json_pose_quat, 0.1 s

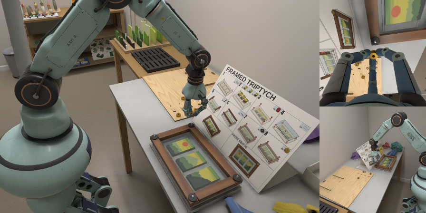R 492 -102 909, 0 0 -100, -78 62 0, 15, tips 0 -14 146, 14 8 146, -14 8 146. Base. Camera 63 -712 1478, 34 73 -59, 91 -42 -1
{"arm": {"position": [0.492, -0.102, 0.909], "rotation": [0.001, -0.436, 0.900, 0.002], "gripper": 0.015, "thumb": [0.000, -0.014, 0.146], "index": [0.014, 0.008, 0.146], "middle": [-0.014, 0.008, 0.146]}, "base": [0.000, 0.000, 0.000]}

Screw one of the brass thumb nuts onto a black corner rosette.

{"arm": {"position": [0.486, -0.118, 0.905], "rotation": [-0.002, -0.505, 0.863, 0.000], "gripper": 0.000, "thumb": [0.000, -0.002, 0.140], "index": [-0.001, 0.000, 0.137], "middle": [0.004, 0.000, 0.136]}}
